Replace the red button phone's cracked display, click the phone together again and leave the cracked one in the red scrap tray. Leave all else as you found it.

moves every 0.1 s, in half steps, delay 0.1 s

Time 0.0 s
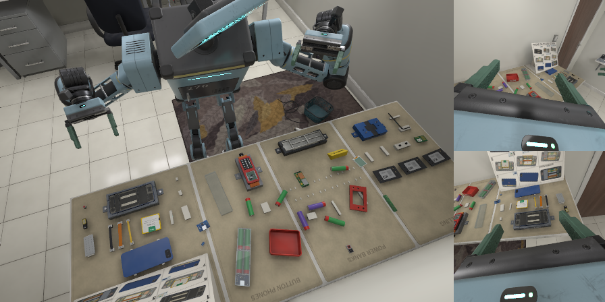C559 R394665361533549419408498461110e344703433 L564626394460508409409506540110e617690457

hold
R500494500 L500494500e503492509
R500478500e501484496 L500480502e506472523
R500462502498500500500e503468496 L499462504498500500500e507454531
R500450502e499456496 L499450504e509440534
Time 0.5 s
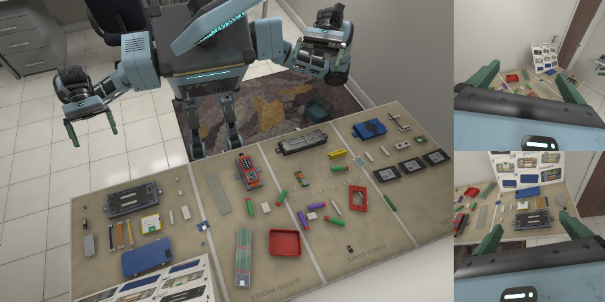C559 R394660361533549419408497461110e344699432 L563621395460507409409506540110e619685462

R500446500e495448493 L500446502e509432532
R500454500e499454496 L500454500e505444523
R500462500e502462500 L500460498e501454518
R500470498e503466505 L500468498e498462516
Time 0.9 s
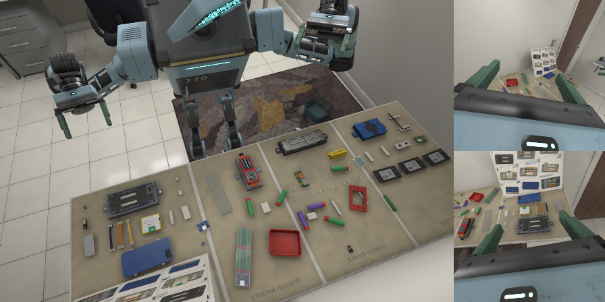C559 R394650362533549419408497461110e343690431 L563611395460507409409506540110e620674466

R500482498502500500500e507478509 L501482496502500500500e494478513
R500498498e507494505 L501498496e496492510
hold
hold
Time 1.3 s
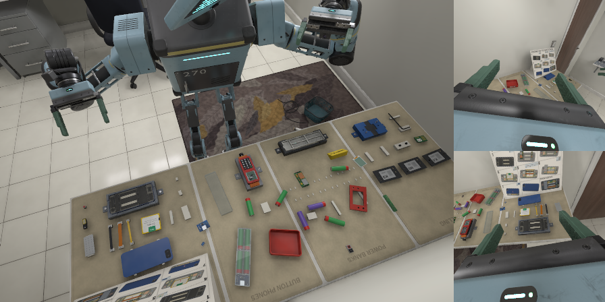C559 R394648361533550420408498461110e345685433 L564609394460508409409506540110e619669469

hold
hold
R513506492500496498480 L505506495502498500480
R529514484503494496500 L508512487504496501500
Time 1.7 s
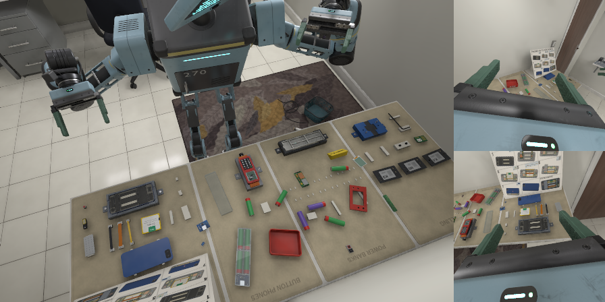C559 R395648360534549420408498460109e344686432 L564609394461508408408506540106e619669470

R544522477505492495500 L514518478504494501500
R555526470505488493500 L516522474506492499500
R566532466505486493500 L519530469508490499500
R572534467505486493500 L522538461508488501500
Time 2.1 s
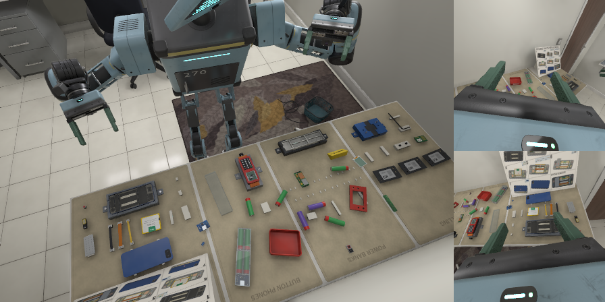C559 R407654354543551425412504453090e344683430 L567614388466513407406504535090e619669471

R569534470503488492500 L523544457508488501500
R567532476503490492500 L523548455510486502500
R562528479503492494500 L521552455512486500500
R558526481503494496500 L517554456510486500500
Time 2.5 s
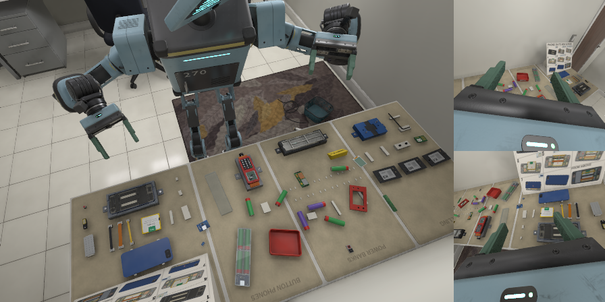C559 R422661348551551430416510446090e343678424 L572625378475520405403501525090e619670471

R557524483503494496500 L515556456510486502500
R559524485503496496500 L513558457510488502500
R569528485503496496500 L510560461510488500500
R579534484503496496500 L508562463510486500500
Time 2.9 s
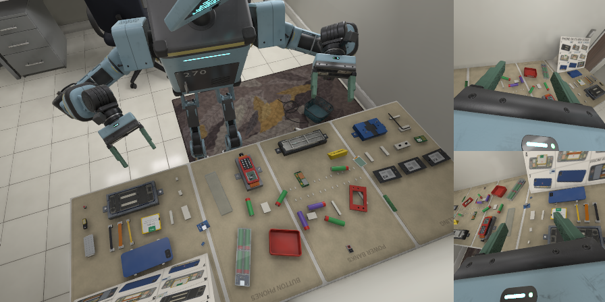C559 R435667345554551433418513444090e349681414 L575638369485527405401499516090e618672470

R587538487502498498500 L506562464510486502500
R593538490502502500500 L501564466510488502500
R596536497502504500500 L499566469510488500500
R596536505502504502500 L498566473508486499500
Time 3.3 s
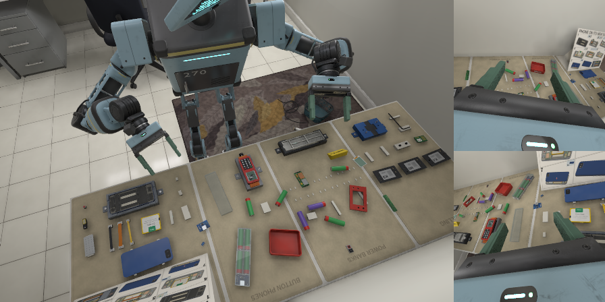C559 R455676342554552434418515445090e367692401 L575652361494534406400498506090e616678464

R595536513499506504500 L497566477510486502500
R592534518499508504500 L495568479510488502500
R588532522501510504500 L495570483510486500500
R582530521499510506500 L494572487512486500500
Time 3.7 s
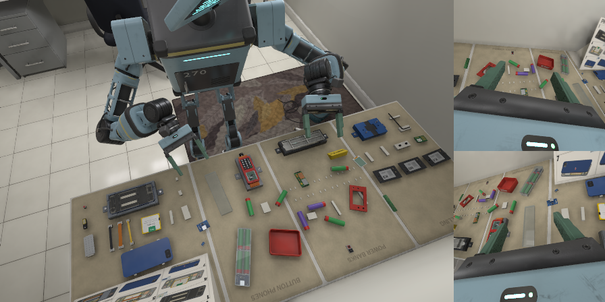C559 R476684346548554431414512450090e389701394 L575668357504541409400498495090e611686460

R564524516499508504500e566508482 L491570491512486502500
R547516511499506504500e526470464 L491570495512484502500
R539514508499506504500e504438448 L490572498512484500500
R538514506499506504500e507426444 L492570501512484500500
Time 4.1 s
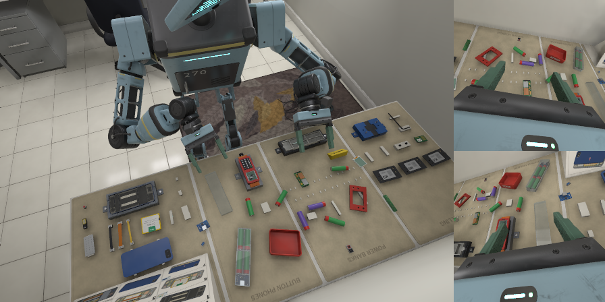C559 R488688348542555428411509455090e398695386 L573683355514549414401498483090e606693457

R547518507501506504500e525424445 L495564503512486502500
R557522509501508504500e548428449 L495554505510488502500
R571526513499510506500e578434455 L497534504506490499500
R580530517499512508500e602448469 L500522500504494499500e499500494
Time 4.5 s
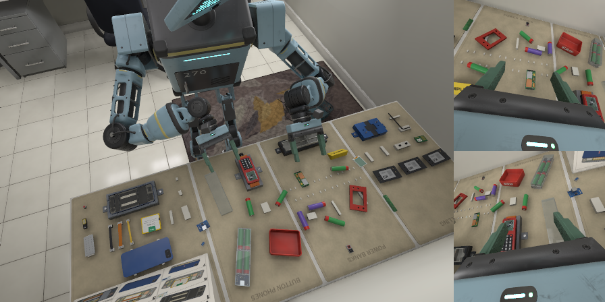C559 R500693350535556425408506461090e408680375 L571695356522555420403500474090e601699456

R576526516501512508500e603466486 L503514496e509488497
R566522516501512508500e590472496 L503508494502498500500e509486497
R549516512499508506500e567470496 L501508496e509486495
R533510507500504502500e545470497 L500508498502498500500e511486496
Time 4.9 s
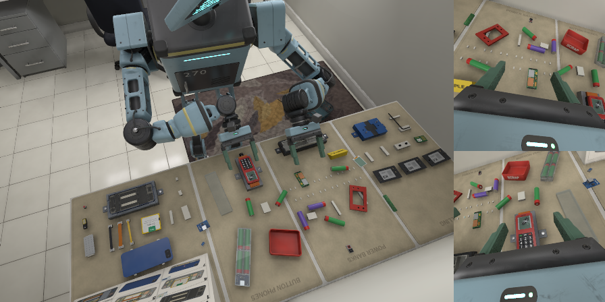C559 R515698353526557422405500469090e428672373 L572697355523557421404500472090e603696455

R515508504e523482497 L500506498e507492497
Re508494499
R500500500500500500500
hold
R500502500500500500472
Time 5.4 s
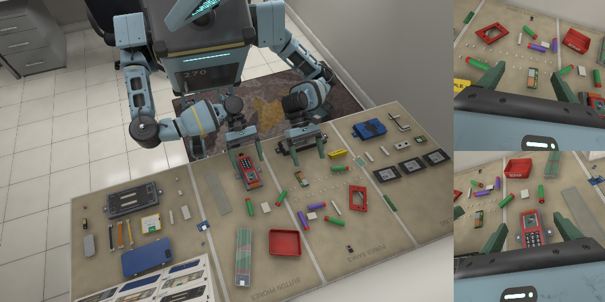C559 R517699354525557422405500470090e431670373 L572698355524557421404500471090e604695454

R502518500e504494501
R504534499e506488499
R504540499500500500500e509486497
R502540498e509486497
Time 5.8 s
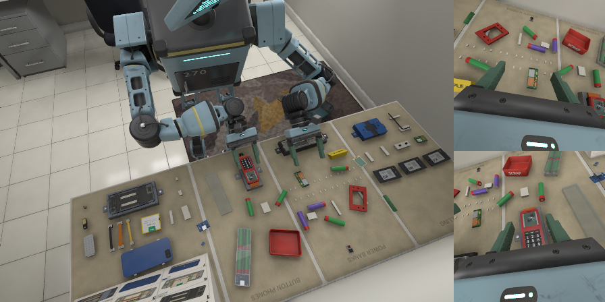C559 R518703353525557422405500470062e432668373 L572698355524557421404500471090e604695455

R500524500e507484497
R498510500e504488499
Re504492499
R500500500
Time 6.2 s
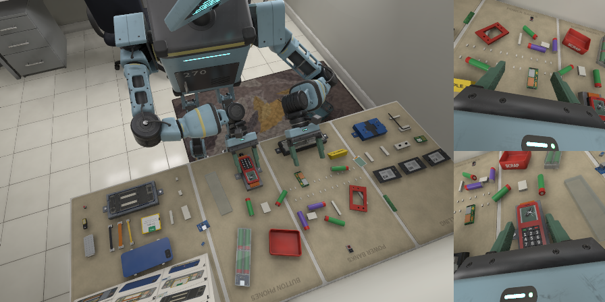C559 R518708353524557422405500470062e433666372 L572698355524557421404500471090e604695454

hold
R500500500500500500460
R500500500500500502460
R500500500500500502460
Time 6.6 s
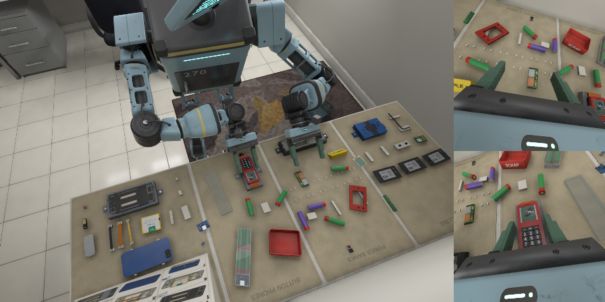C559 R518708353524557422405500470047e433666372 L572698355524557421404500471090e604695455

R500500500500500500490
R500500500500502500490
R500496500500500500490e505486497
R498490500500500500500e503476494
R498484500e505474497
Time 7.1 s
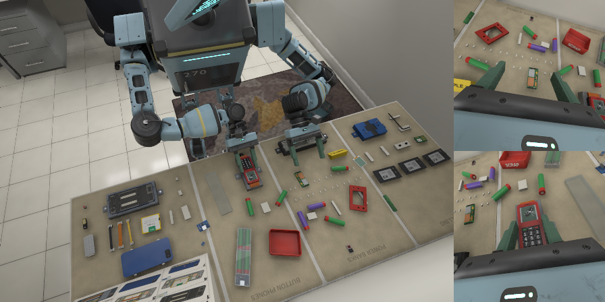C559 R518708353524558422405500470046e433664372 L572698355524557422404500471090e604695454

R498476500e505468497
R492466499e499454492
R483464495e487448490 L498502500500500500497
R458464485e457454487 L492500499500500500497e505488493
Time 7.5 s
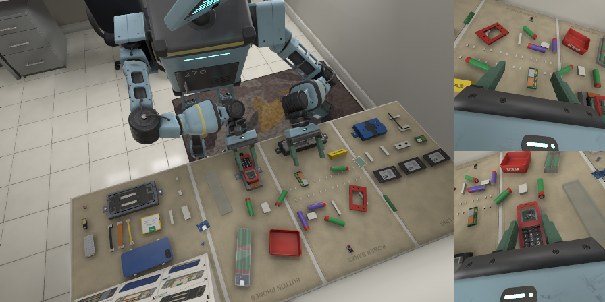C559 R517703353524557422405500470046e432654370 L572698355524557422404500471090e604695454

R431470477e427468487 L482498501e512474486
R411484472e407480489 L469500503e518464476
R406494469500498500500e397486496 L459500502e517456466
R406498469e394490504 L455500501502500502500e512452459
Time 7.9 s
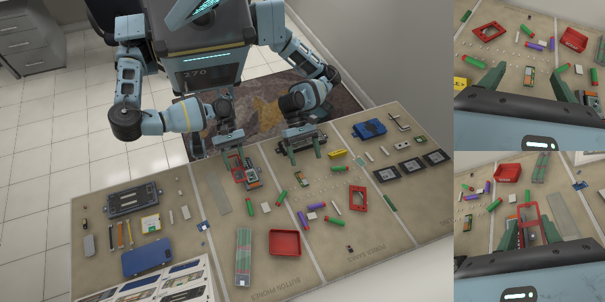C559 R504697349525557422405500470046e419650368 L568698355524557421404501471087e606690451

R405498471e395490512 L451500500e505454452
R403500471e394490520 L441500499e495456443
R405502471500498502500e395490526 L429500499e482464432
R413500472e404490532 L413500503502500500500e466470420
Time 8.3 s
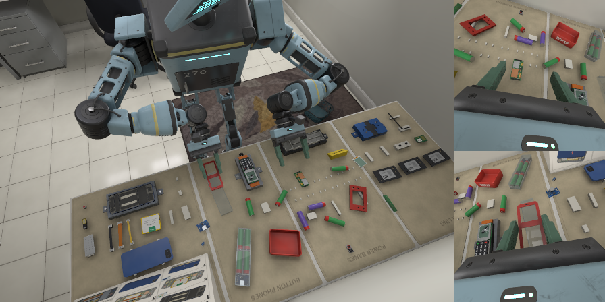C559 R480697342525557422405500469046e390647372 L555698355524557422404500471087e606678437

R423502476e416494533 L399502509e449480411
R440498481500500500500e437494529 L395500514e435488413
R459500488 L396504516502500502500e426494420
R481500493 L401504513e423482423
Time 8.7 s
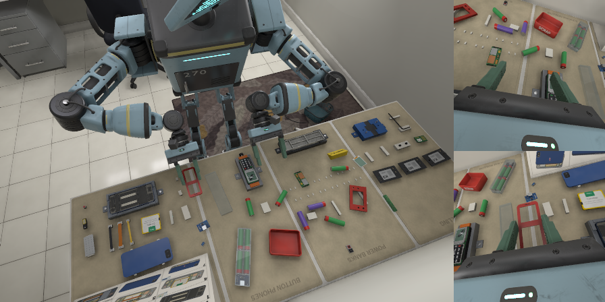C559 R464697337526557422405499468046e376646378 L533698358524558422404500471087e592675418

L412510508502500500500e426468428
L439516505502500500500e447468449
L467522503e471478475
L488514502e489488490
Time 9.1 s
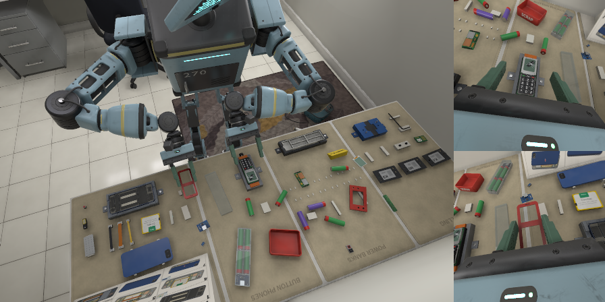C559 R463697336526557422405499468046e375646379 L517701359524559423405500470087e580669407

L498506500
hold
hold
L501512504502500500463e500492498
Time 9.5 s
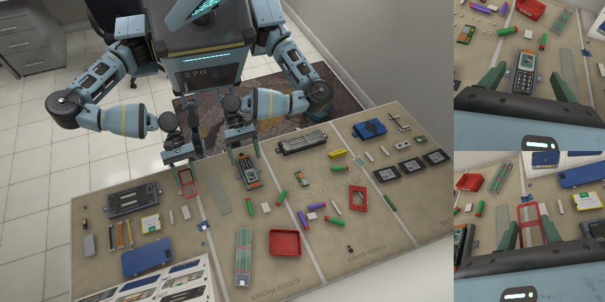C559 R463697336526557422405499468046e375646378 L516702359524559423404500470087e580669406

L505524507e500486498
L505528505502500498500e501486496
L503526505e496492497
L500518502e497492495
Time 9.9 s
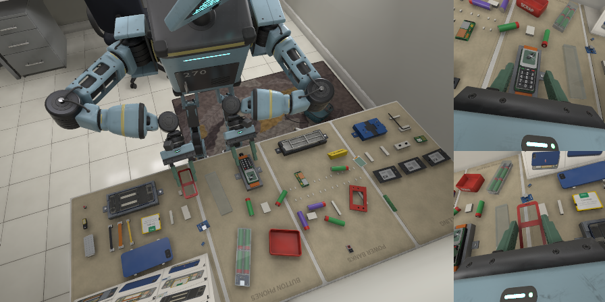C559 R463697337526557422405499468046e375646378 L517707360524560424405501470050e580666406

L500508500e497488495
L500504500e498492498
hold
hold
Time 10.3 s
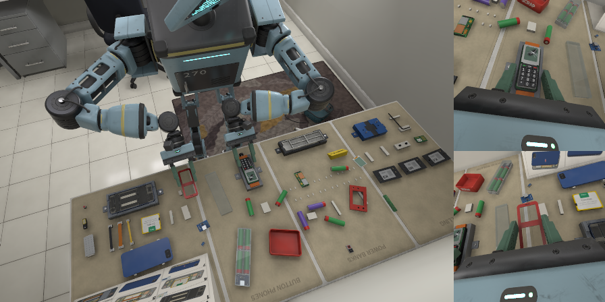C559 R463697336526557422405499468046e375646378 L517709361524560424405501470050e580664405

L500500500500498500480
hold
L500500500500500500500
hold
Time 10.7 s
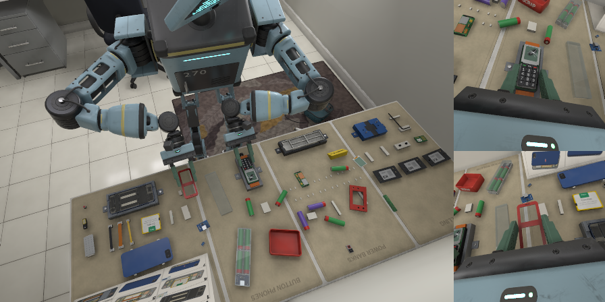C559 R463697337526557422405499468046e375646378 L517709361525560424405501470033e580665405

hold
L500498500500500500495e501488496
L502492500e501478494
L507480507e505468497
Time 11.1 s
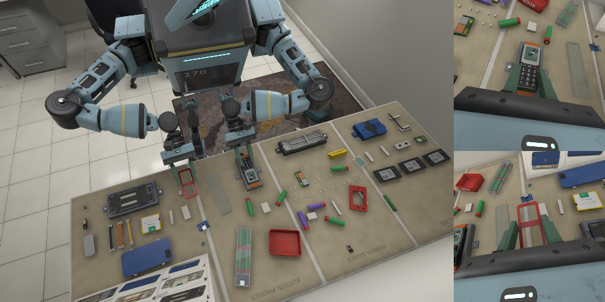C559 R463697337526557422405499468046e375646378 L517708361525560424405501470033e580662404

L518472517e514452500
L537476534e529440509
L553488547e542438519
R500498500 L558508543e541452525
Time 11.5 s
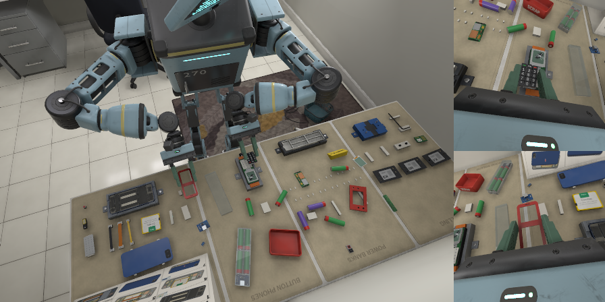C559 R463697336526557422405499468046e375646378 L525704367525559423405501470033e586650406

L551526534e535476524
L534534526e524500516
L519534521
L511530518
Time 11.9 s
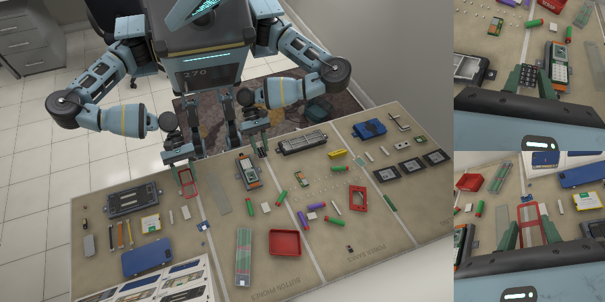C559 R463697336526557422405499468046e375646379 L533710374525560424405501470033e591649410

L509530518
L506524513
L502518510
L501514504
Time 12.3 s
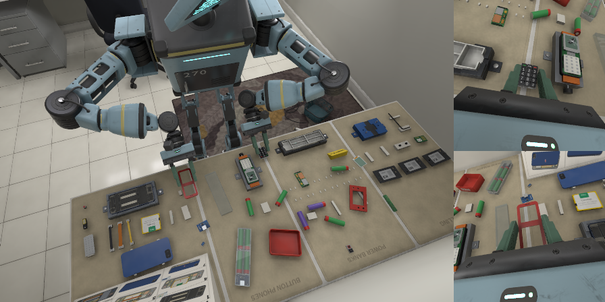C559 R463697336526557422405499468046e375646379 L534715377525560424405501470033e592653411

L500510502
hold
L500502500
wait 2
L500502500500500500514
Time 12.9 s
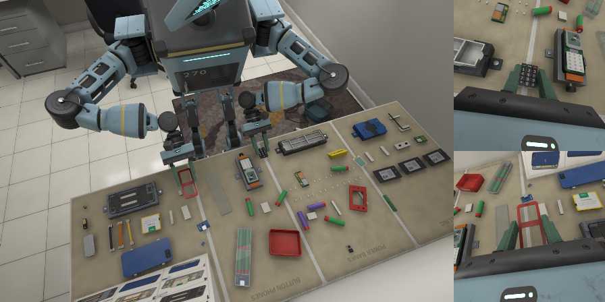C559 R463697337526557422405499468046e375646379 L534716377525560424405501470033e592654411

hold
hold
hold
L499490496
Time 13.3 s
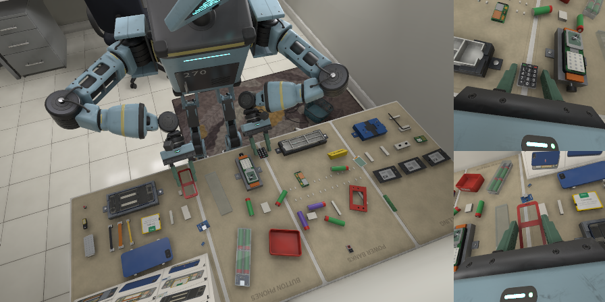C559 R463697336526557422405499468046e375646379 L534717377525560424405501470047e592654411

L494476485
L488458472502500500505e497462493
L482440461506500501500e493446491
L474444445508500503500e485456490
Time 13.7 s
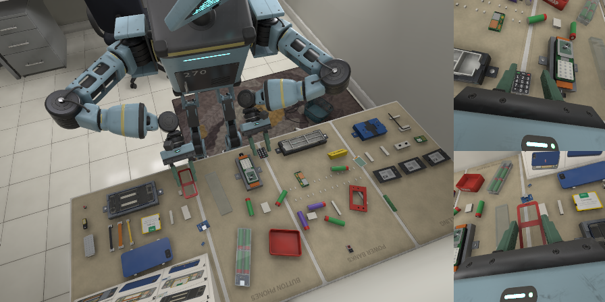C559 R463697336526557422405499468046e375646379 L532708371525561425405501470052e591647410

L465468426508500503500e471470479
L460488417508500503500
L460498419508500503500
L468504434506500501500
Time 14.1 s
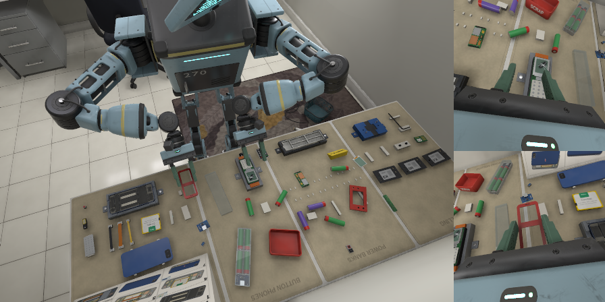C559 R463697336526557422405499468046e375646378 L524704354523566429405501469052e584643405

L480514456504500501500
L491516478
L497508493
hold
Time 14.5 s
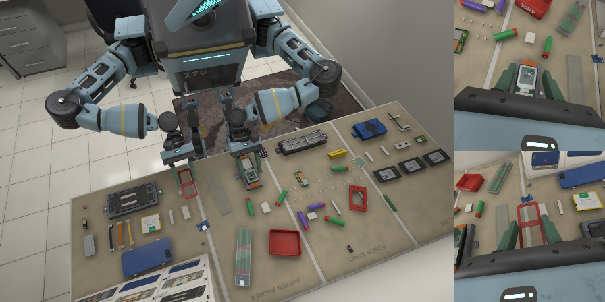C559 R463697336526557422405499468046e375646378 L521706348523568430405501469052e580645403

L500500500
hold
L502508500500500500490
L502520500
L502522500
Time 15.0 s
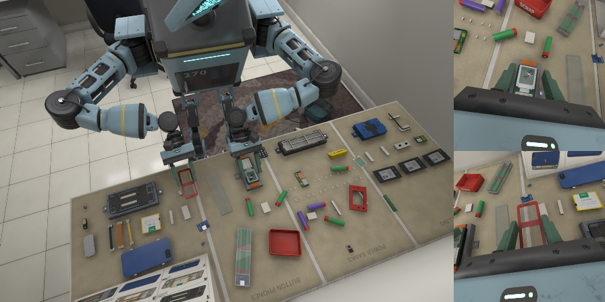C559 R463697336526557422405499468046e375646378 L521707348523568430405501469052e580646403

L500514500
L500506500
hold
hold
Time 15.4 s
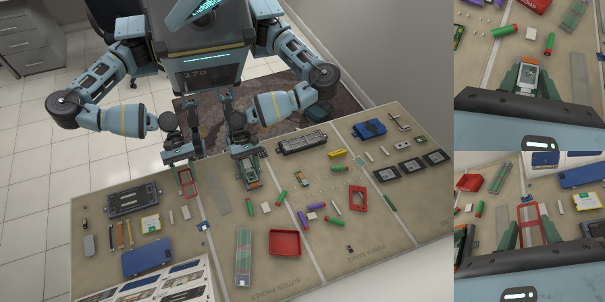C559 R463697336526557422405499468046e375646378 L521710348523568430405501469042e580648403

L500500500500500500460
L500500500500500500460
L500500500500500500490
L500500500500500500490
L500498500500500500490
L500496500
L500490502e498486500
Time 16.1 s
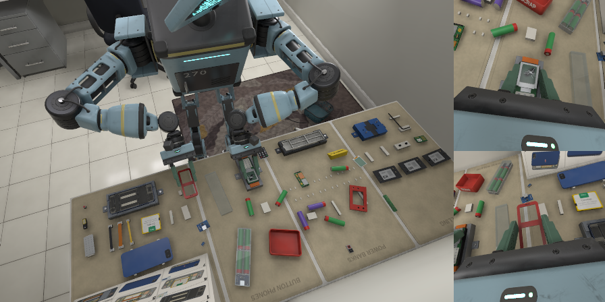C559 R463697336526557422405499468046e375646378 L521710348523568430405501470038e580648403

L500484502
L501484504
L514480504
L529474509
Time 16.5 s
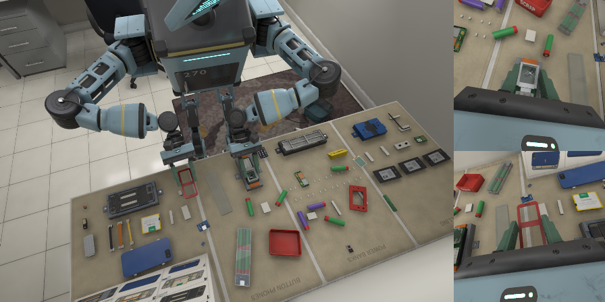C559 R463697337526557422405499468046e375646379 L522707349523568430405501470038e581644403

L554480519
L575490526e569488549
L589502528e576492560
L589514528e575502566
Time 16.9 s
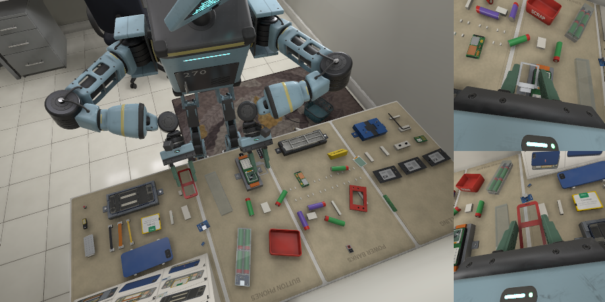C559 R463697336526557422405499468046e375646379 L535703353523567430405501470038e595642414

L575536526e556514555
L556552519
L531556511
L512546504
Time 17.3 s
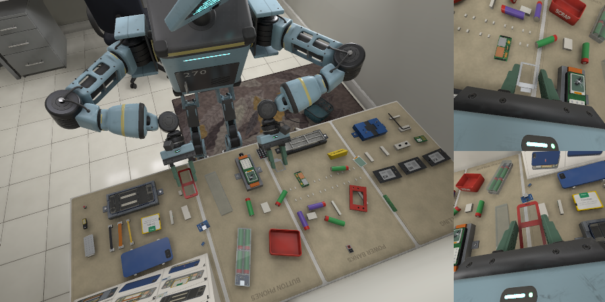C559 R463697337526557422405499468046e375646379 L550712358523568430405501469038e604647423

L502528500
L500514500
hold
hold
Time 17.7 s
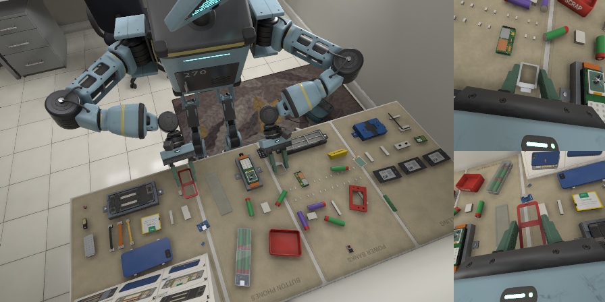C559 R463697336526557422405499468046e375646379 L550717358523568430405501470038e604649422

hold
L500502500500500500514
hold
hold
hold
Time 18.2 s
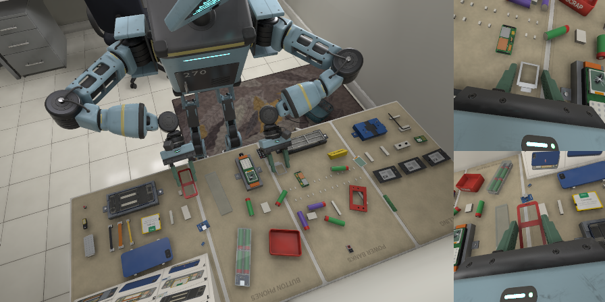C559 R463697337526557422405499468046e375646379 L550718358523568430405501470052e604650423

L498488498
L498470498e500478500
L485452496498500500496e495472493
L463440488e479470477
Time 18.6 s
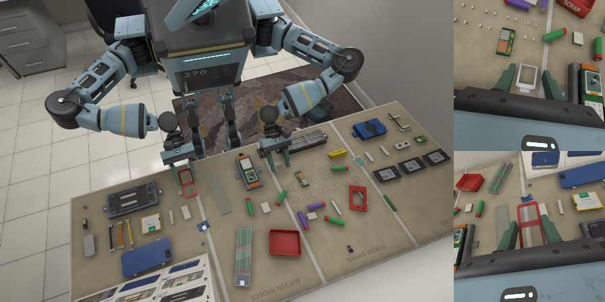C559 R463697336526557422405499468046e375646379 L550713358523567430405501469052e603646422

L439448478496500499500e458476455
L418466471494500497500e433488435
L410486470494500497500e420500431
L412496470494500499500e424510442
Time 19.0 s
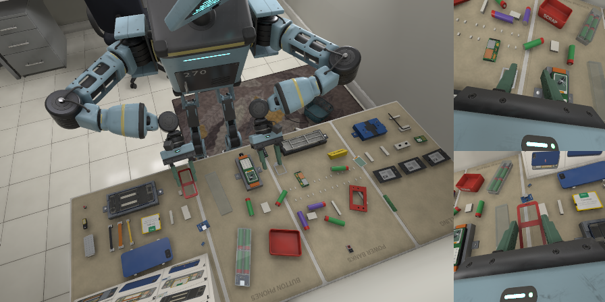C559 R463697336526557422405499468046e375646378 L535704353524565428405501470048e590643410

L431506477496500499500e434512455
L456516485
L477516492498500500500
hold
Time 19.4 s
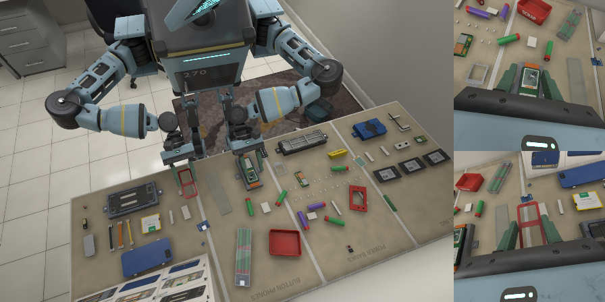C559 R463697336526557422405499468046e375646378 L522706348525563426405501469048e580646403

hold
hold
L500500500
L500506500500500500494
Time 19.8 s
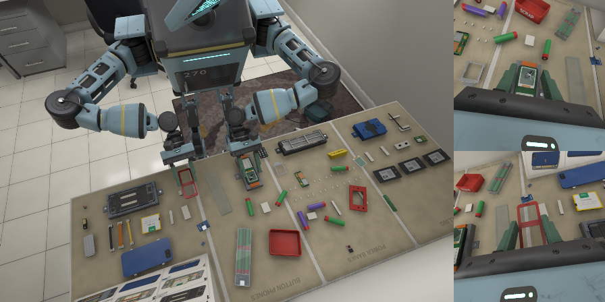C559 R463697336526557422405499468046e375646379 L521706348524562426405501469048e579646402

L500518500
L500522500
L500514500
L500506500
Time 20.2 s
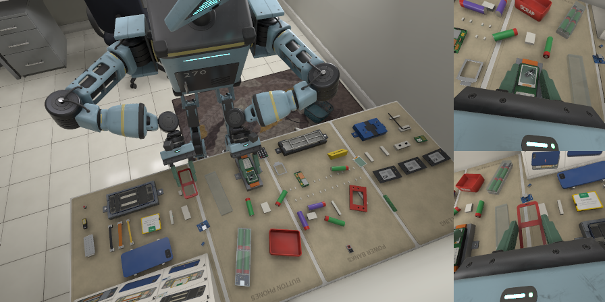C559 R463697336526557422405499468046e375646379 L521709348525562426405501469042e579648402

hold
hold
L500500500500500500460
L500500500500500500460
L500500500500500500462
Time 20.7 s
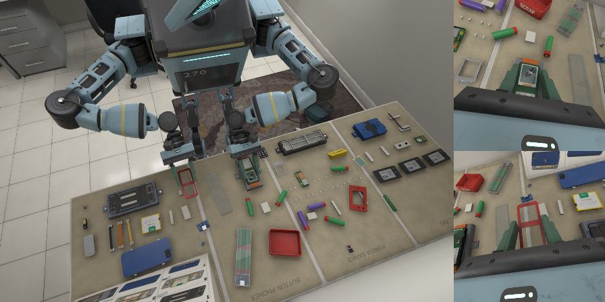C559 R463697336526557422405499468046e375646379 L521710348524562426405501470033e579648402

hold
hold
L500496500
L502484498
L503468494500502500500
